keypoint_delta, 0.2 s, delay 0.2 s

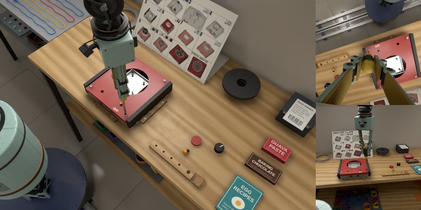R -116 717 534, 0 100 0, -37 0 93, 30. Base. Camera 947, 0 84 55, 100 0 0

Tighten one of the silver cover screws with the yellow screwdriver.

R499499500516501528484500476 B500500500
